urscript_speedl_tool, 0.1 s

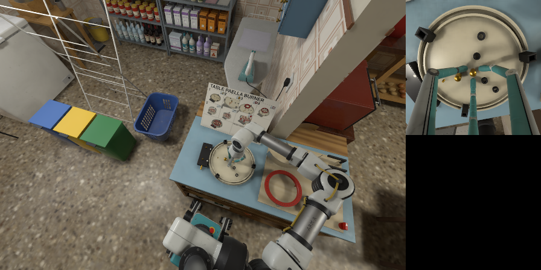R 174 952 332, 0 100 0, 44 0 -90, 32, tips 0 -23 200, 19 11 199, -20 11 200. Base. Camera 1799, 0 88 47, 100 0 0

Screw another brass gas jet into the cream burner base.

speedl(in_tool([0.000, 0.000, 0.000, 0.00, 0.00, 0.00]), a=5)
rq_move(225)
set_thumb([0.000, 0.000, 0.000])
set_index([0.000, 0.000, 0.000])
set_middle([0.000, 0.000, 0.000])
set_base([0.000, 0.000, 0.00])
